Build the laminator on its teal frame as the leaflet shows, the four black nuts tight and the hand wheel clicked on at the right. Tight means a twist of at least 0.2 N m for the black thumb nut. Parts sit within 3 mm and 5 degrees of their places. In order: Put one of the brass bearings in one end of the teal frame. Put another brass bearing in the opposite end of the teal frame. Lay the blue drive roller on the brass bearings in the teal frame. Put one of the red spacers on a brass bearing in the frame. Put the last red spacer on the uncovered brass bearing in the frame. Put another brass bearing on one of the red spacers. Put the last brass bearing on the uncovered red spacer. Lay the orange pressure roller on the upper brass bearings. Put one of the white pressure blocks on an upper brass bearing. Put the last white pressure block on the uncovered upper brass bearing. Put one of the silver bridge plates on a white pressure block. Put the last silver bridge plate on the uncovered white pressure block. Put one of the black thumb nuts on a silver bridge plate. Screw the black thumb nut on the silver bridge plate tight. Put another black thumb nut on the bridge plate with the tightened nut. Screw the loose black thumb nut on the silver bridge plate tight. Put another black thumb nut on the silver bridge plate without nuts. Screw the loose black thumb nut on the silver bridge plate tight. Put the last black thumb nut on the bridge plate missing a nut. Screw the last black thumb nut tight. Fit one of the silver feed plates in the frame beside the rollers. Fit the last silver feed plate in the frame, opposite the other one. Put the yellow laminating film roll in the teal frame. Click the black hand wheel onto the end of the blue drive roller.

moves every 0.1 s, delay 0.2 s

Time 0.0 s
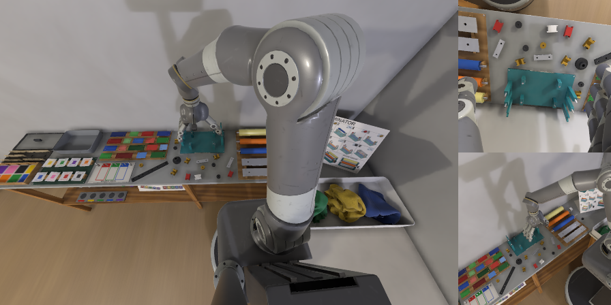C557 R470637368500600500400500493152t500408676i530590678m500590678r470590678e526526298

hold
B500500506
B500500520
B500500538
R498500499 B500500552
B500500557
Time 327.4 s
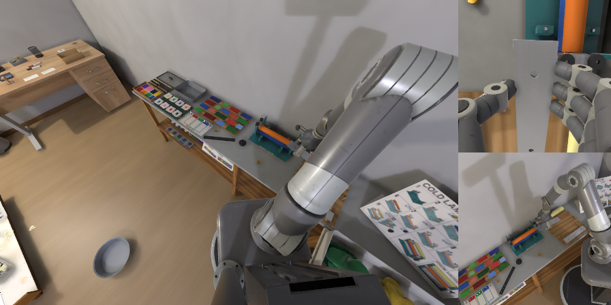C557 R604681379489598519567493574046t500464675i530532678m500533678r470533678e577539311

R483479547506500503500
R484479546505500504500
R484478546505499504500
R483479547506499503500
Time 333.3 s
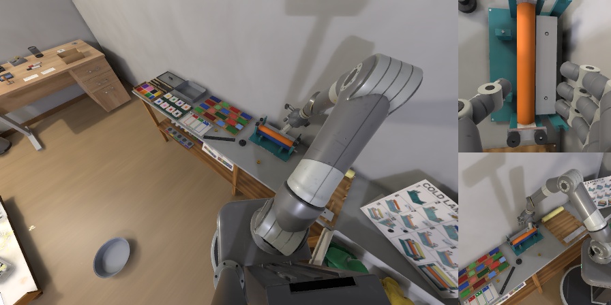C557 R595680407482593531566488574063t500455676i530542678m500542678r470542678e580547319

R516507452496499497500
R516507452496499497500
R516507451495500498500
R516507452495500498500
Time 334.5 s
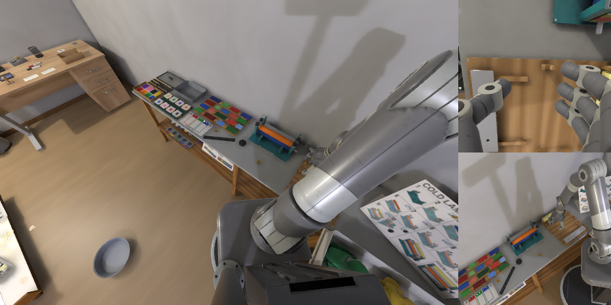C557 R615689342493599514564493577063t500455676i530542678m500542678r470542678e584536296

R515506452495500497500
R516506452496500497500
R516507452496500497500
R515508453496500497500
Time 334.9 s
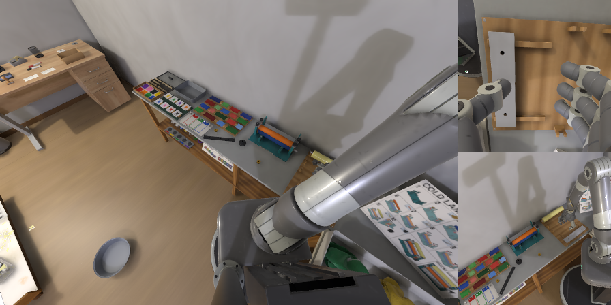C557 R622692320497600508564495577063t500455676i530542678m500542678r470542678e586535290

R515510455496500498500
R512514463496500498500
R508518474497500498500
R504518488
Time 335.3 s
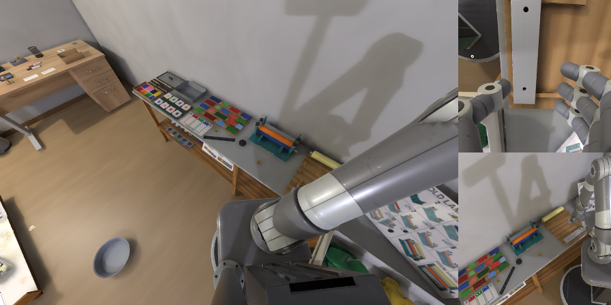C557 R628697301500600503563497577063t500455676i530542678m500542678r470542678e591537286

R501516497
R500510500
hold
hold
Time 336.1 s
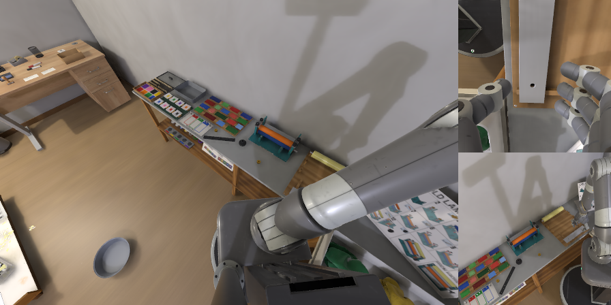C557 R629705297502600502563497577063t500455676i530542678m500542678r470542678e598542287

R499523500500501500500
R499521499
R500516499
R500511500
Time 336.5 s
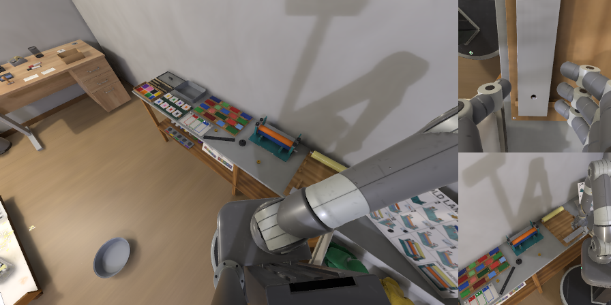C557 R629715297501600502564498577063t500455676i530542678m500542678r470542678e606549288

R500507501
hold
R500501500
hold
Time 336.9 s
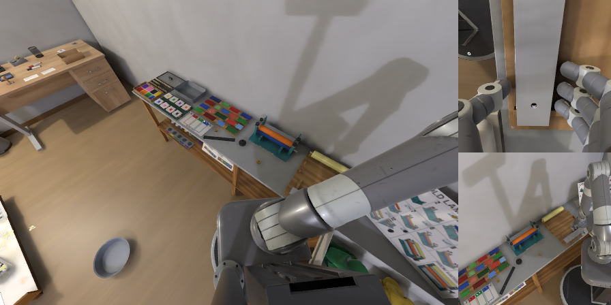C557 R629718297501600502564498577063t500455676i530542678m500542678r470542678e608552289

hold
R500501500
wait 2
Rt500508500i500492500m500492500r500492500
Rt500512500i500488500m500488500r500488500
Rt500512500i500488500m500488500r500488500
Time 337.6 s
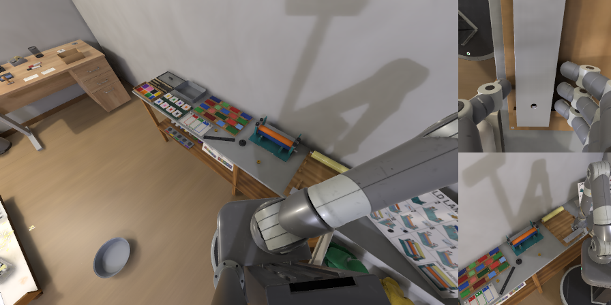C557 R629718297502600502564497577061t500457676i530541678m500541678r470541678e609552289

Rt500505499i500497499m500497499r500497499
Rt500515496i500494498m500494498r500495498
Rt500526492i500489497m500489497r500489497
R500500500t500528490i500487497m500487497r500487497
R500497501t500530490i500485497m500485497r500485497
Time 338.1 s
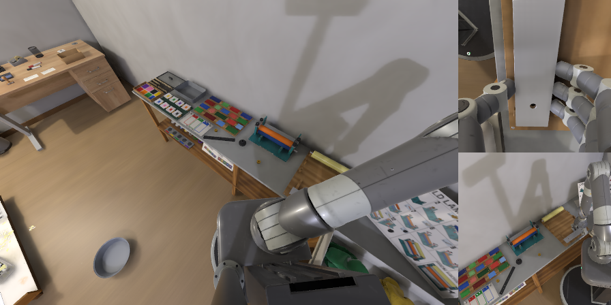C557 R629718297501600502564498577047t500463676i530534678m500534677r470534677e609552289

R500492502
R501486502
R498484504500496500500t500528490i500484496m500484496
R494482510500491501500
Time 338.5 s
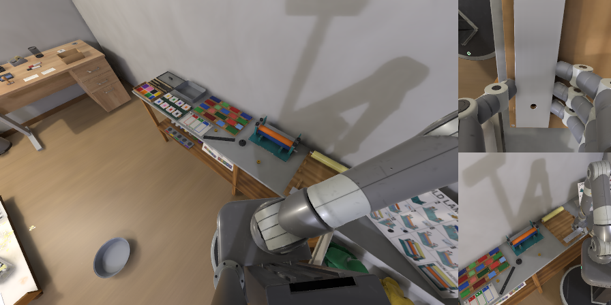C557 R629715297502600502564497577046t500465675i530534678m500534678r470534678e606550289

R490482517501486502500
R488484524501482502500
R486485529502478502500
R483484533503474502500
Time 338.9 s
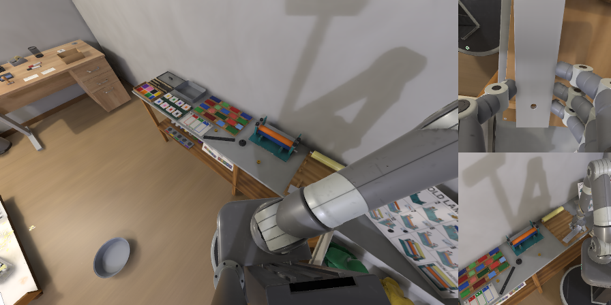C557 R625708305500600503547498588046t500465675i530534678m500534678r470534678e599544290

R480483537503471503500
R479482540504469503500
R479482542505467502500
R479481542505467502500
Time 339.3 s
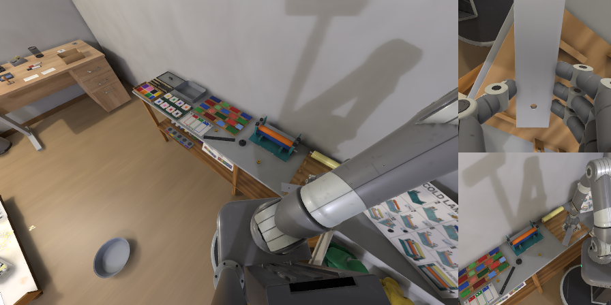C557 R617701321495600506505494600046t500465675i530534678m500534678r470534678e594540290

R478481542506467502500
R478482543507467501500
R479482542507467501500
R478482542507468501500
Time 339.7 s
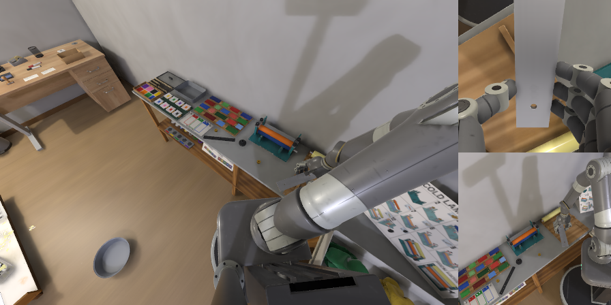C557 R607692340490599510455486588046t500465675i530534678m500534678r470534678e591538290

R478481543508468501500
R478482542508468501500
R479482542508468500500
R479482543509468499500
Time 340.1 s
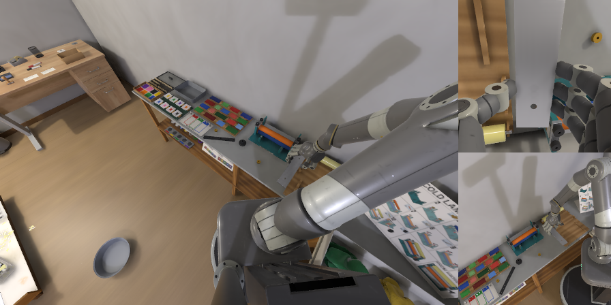C557 R597684359483598514418479553046t500465675i530534678m500534678r470534678e593539290

R478481543510468499500
R478481542510468499500
R478482542510468499500
R478482542511469499500
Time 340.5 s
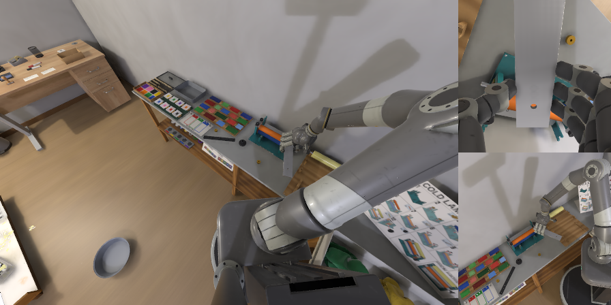C557 R588676378478596518403477504046t500465675i530534678m500534678r470534678e597543293

R478482542512469498500
R479481542512469497500
R478486542512469497500
R478495542512470497500
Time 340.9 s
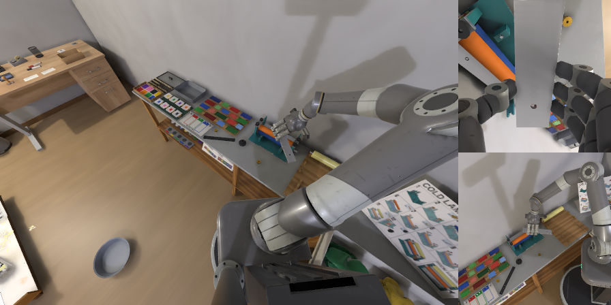C557 R578668397472594521413484454046t500465675i530534678m500534678r470534678e602550299

R482509534511476497500
R489525521507485498500
R495533509504493499500
R499534502
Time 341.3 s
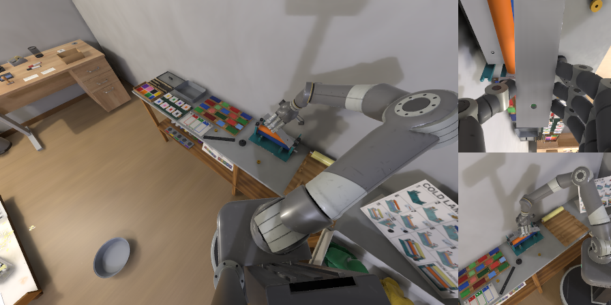C557 R570672412467592523436496424046t500465675i530534678m500534678r470534678e606562310

R500530499
R501525499
R500519499
R500515499
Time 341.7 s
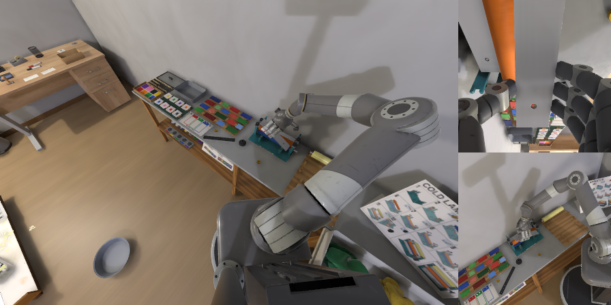C557 R570685413467591524437498422046t500465675i530534678m500534678r470534678e609569314

R500509499
R500504499
hold
hold
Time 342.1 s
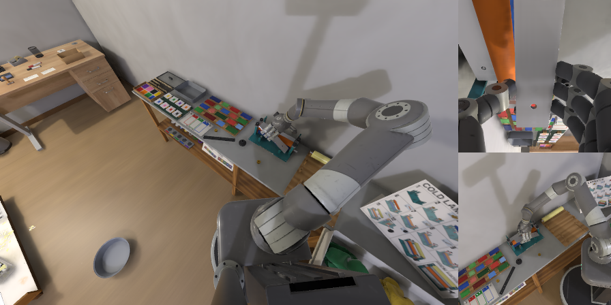C557 R570690413467591525437498423046t500465675i530534678m500534678r470534678e610572316

hold
R501500500498500499500
R500502501497499498500
R499505501498499498500
R500506500499500499500
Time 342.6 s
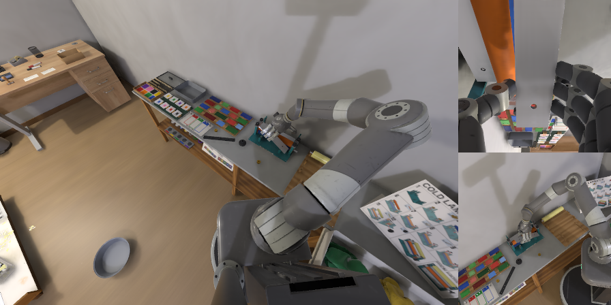C557 R570690413468592523437497423046t500465675i530534678m500534678r470534678e608572317

R501505500
R500505500
R500505500
R500504500
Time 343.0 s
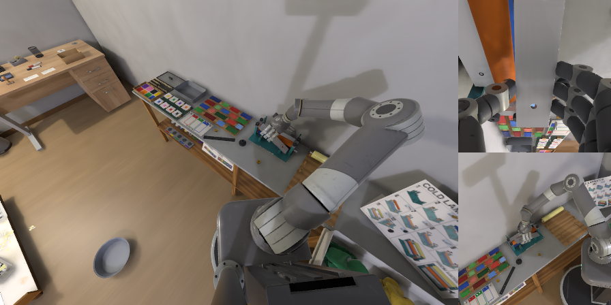C557 R570693413468592522437497422046t500465675i530534678m500534678r470534678e608573319

R500502500
hold
hold
R500500499t500521494i500487497m500488497r500488498
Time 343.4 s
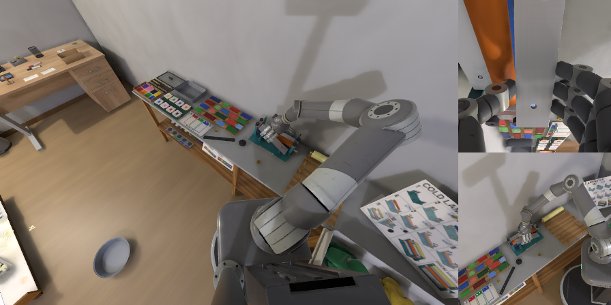C557 R570695413469592522437497422046t500465675i530534678m500534678r470534678e608574319

Rt500507498i500496499m500496499r500496499
Rt500499500i500501500m500501500r500501500
Rt500498500i500502500m500502500r500502500
Rt500498500i500503500m500503500r500503500
Rt500497500i500504500m500504500r500504500
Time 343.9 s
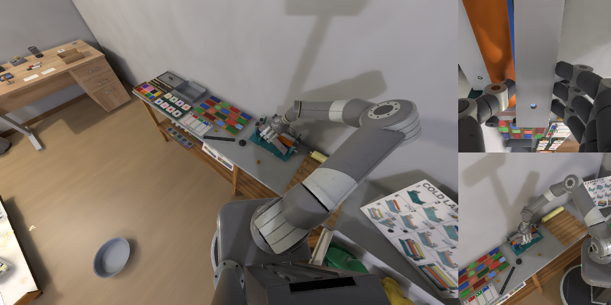C557 R570695413469592522437497422049t500463675i530535678m500535678r470535678e608574319

Rr500503500
hold
Rt500498500
hold
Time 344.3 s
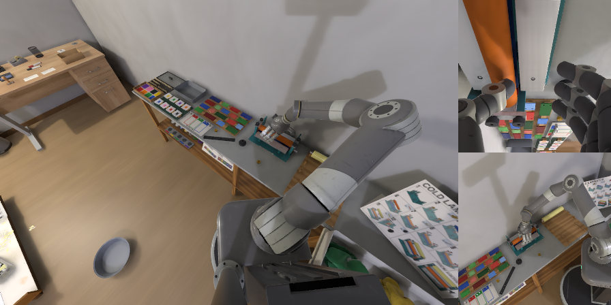C557 R570695413469593522437497422056t500459675i530539678m500539678r470539678e608574319

hold
R501493499t500500501i500499500m500499500
R503486498
R506478496500501500500
R510474494499503500500
R521475488495513501500
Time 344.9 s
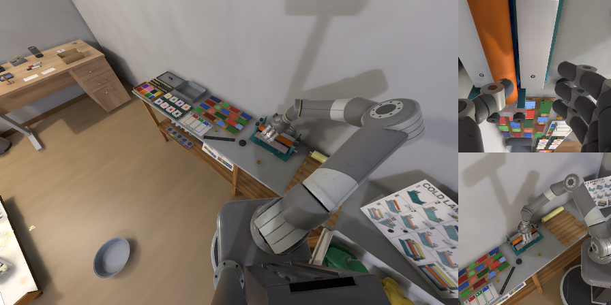C557 R571691412469593522437497423056t500459676i530539678m500539678r470539678e608570316

R532481482492525502500
R538491479491533502500
R540500479490537502500
R539504479491538503500
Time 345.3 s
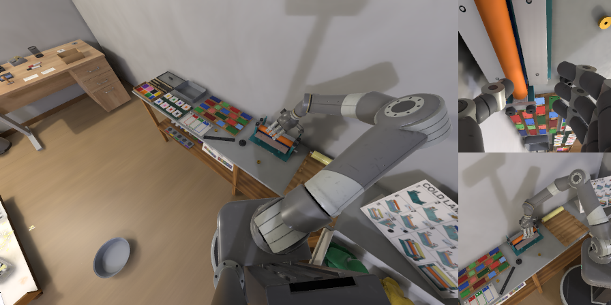C557 R582681406473594522418490443056t500459676i530538678m500538678r470539678e606560308

R540504479492538502500
R540504478493538502500
R540504479494539502500
R540504479494539502500
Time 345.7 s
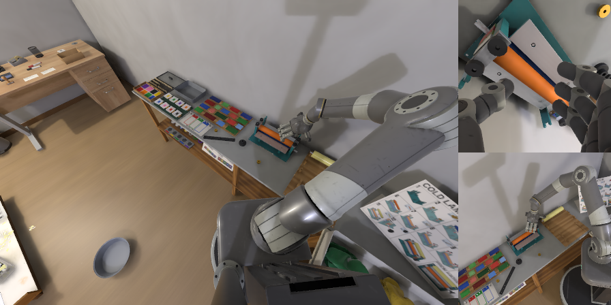C557 R600683396483596523402482500056t500459676i530538678m500538678r470539678e602553304

R540504479495539502500
R540504479497539502500
R539505479498539502500
R540504479499539502500
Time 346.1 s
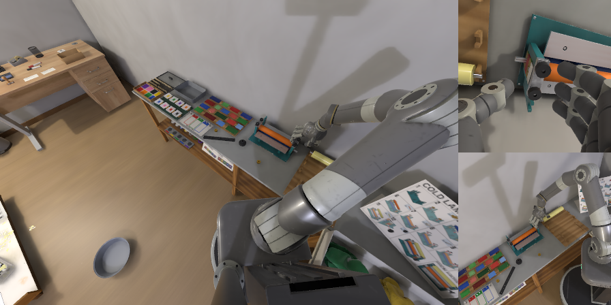C557 R618685387493597523421480558056t500459676i530538678m500538678r470539678e599549303

R540504479500539502500
R540504479501539503500
R540504479502539503500
R540504478503538502500
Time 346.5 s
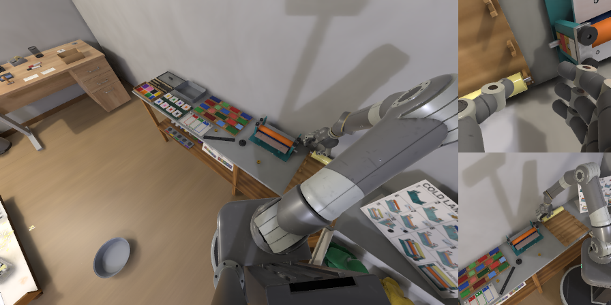C557 R636687377503597524469478593056t500459676i530538678m500538678r470539678e597548303

R539505478503538502500
R539506479505539503500
R538509481506537502500
R530516486504527501500
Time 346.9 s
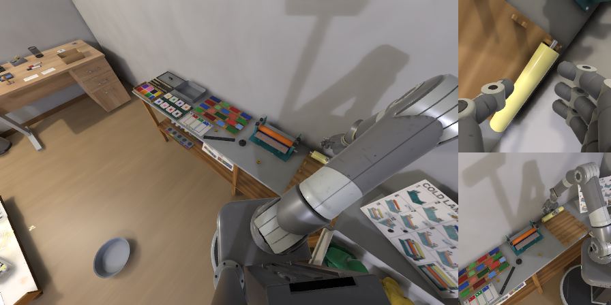C557 R654689367513596524528474592056t500459676i530538678m500538678r470539678e598550304

R520522493503517501500
R510522499502509500500
R504517500
R500509501
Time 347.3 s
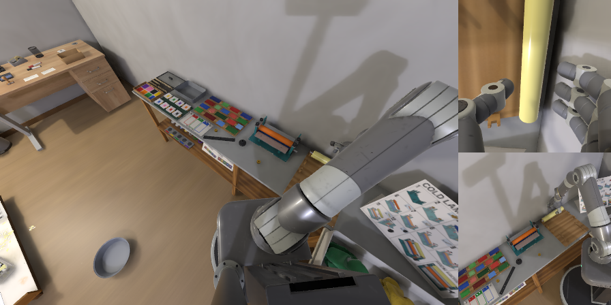C557 R666697362519595524560470574056t500459676i530538678m500538678r470539678e603556307

hold
hold
hold
R501507502
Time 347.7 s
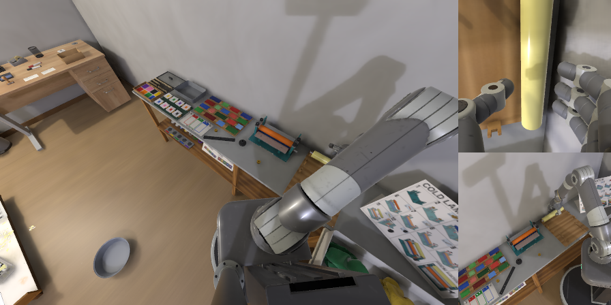C557 R666700362520595524561469573056t500459676i530538678m500538678r470539678e604557308

R503516503
R504522504
R504523505
R504519505
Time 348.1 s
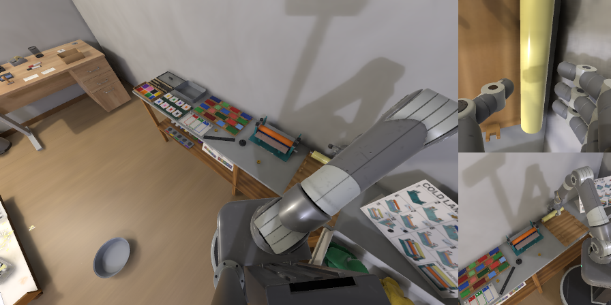C557 R667705363520595524561469573056t500459676i530538678m500538678r470539678e607562310

R503515504
R502511503
R501508501
hold
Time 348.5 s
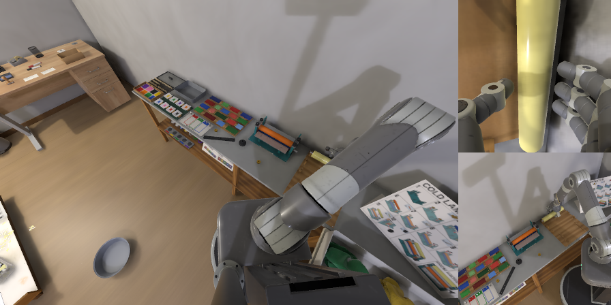C557 R669713365520595524561469573056t500459676i530538678m500538678r470539678e609568312

R500500500
hold
hold
Rt500506500i500495500m500492500r500492500
Rm500490500r500489500
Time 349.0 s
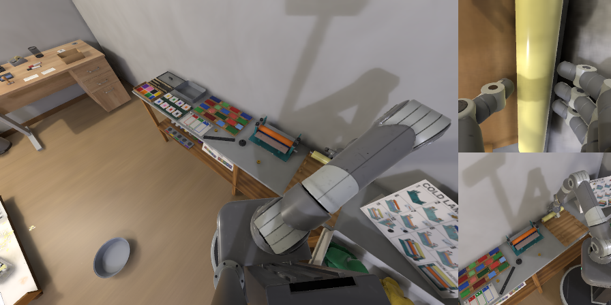C557 R669714366520595524561469573056t500459676i530538678m500538678r470539678e610569312

Rt500506500i500495500m500495500r500495500
R500500500t500506500i500495500m500501500r500501500
Rt500501500i500495500m500501500r500501500
Rt500506498i500498499m500496499r500496499
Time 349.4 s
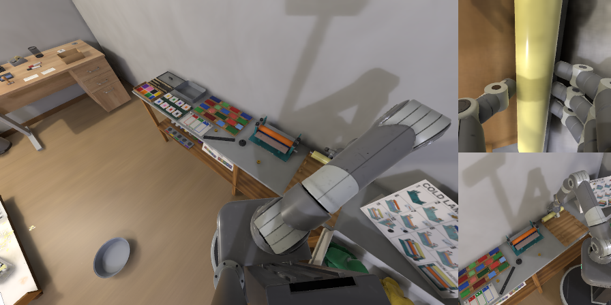C557 R669714366520595524561469573045t500464677i530533678m500533678r470533678e610569312

Rt500516495i500493498m500490498r500490498
Rt500525492i500488497m500486497r500486497
R500497500t500526491i500486496m500486496r500486496
R500491500i500486496m500485496r500486496
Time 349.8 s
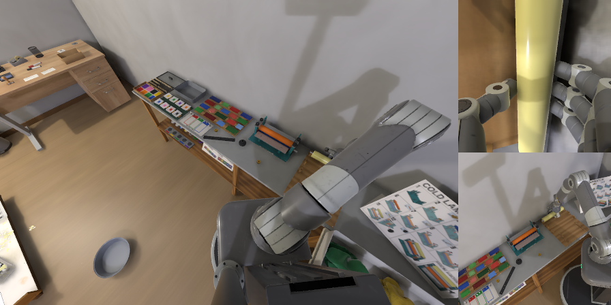C557 R669714366520595524561469573042t500466676i530532678m500532678r470532678e610569312

R500482500m500486496
R500472500t500524492r500487497
R499462500i500487497
R498454501
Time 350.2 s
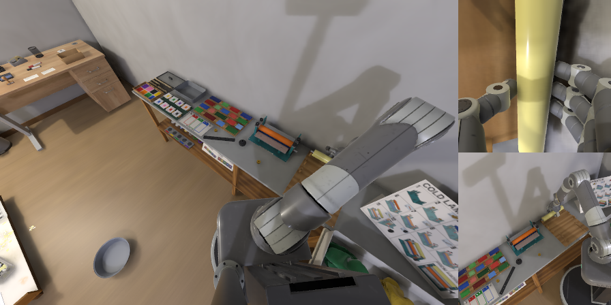C557 R669708366520595524561469573042t500466676i530531678m500531678r470531678e607564311

R491453506
R479457514501500499500
R468466522502500498500t500523493i500488497m500487497
R461477526503500498500
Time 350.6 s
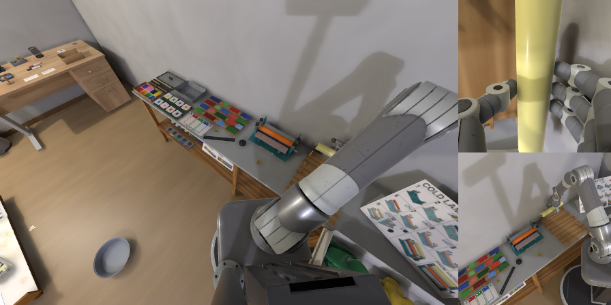C557 R665689369521595525560468573042t500466676i530531678m500531678r470531678e597552309

R458486528503500498500
R458490530503500497500r500488497
R457491531503500497500
R457492530503499497500
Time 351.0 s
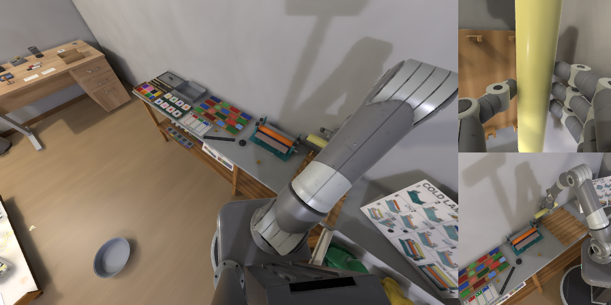C557 R647682381524592529559462571042t500466676i530531678m500531678r470531678e583545314

R458492531503499497500
R460492532503500498500
R460492534504500498500t500522493i500489497m500488497
R462491535504500497500
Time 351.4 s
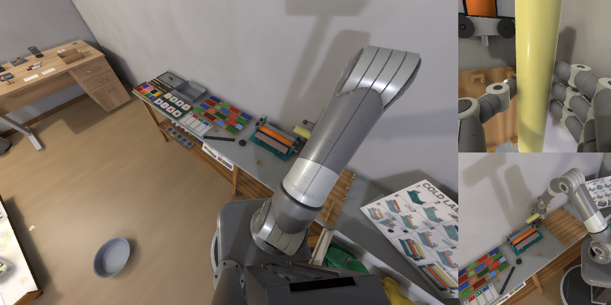C557 R629680396528590534557456569042t500466676i530531678m500531678r470531678e569543322

R462491536503500497500
R463492537503500497500
R464493538504500497500
R464494537504500497500
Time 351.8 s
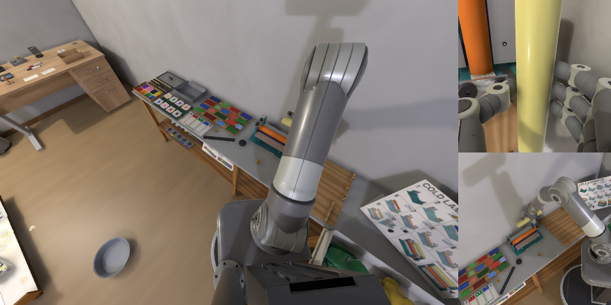C557 R613677412531587538555451567042t500466676i530531678m500531678r470531678e552545330

R466500535503500497500
R470512530503500497500
R480522520
R492527508
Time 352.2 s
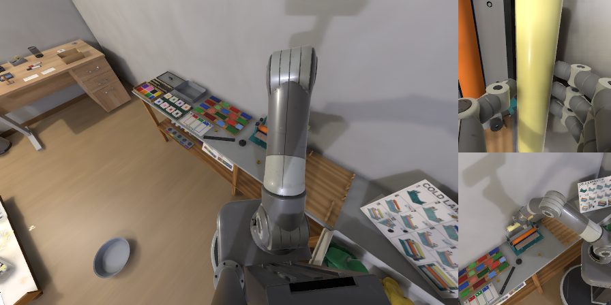C557 R599679428535584542553445564042t500466676i530531678m500531678r470531678e536552339

R500523500
R501517498
R500509498
hold
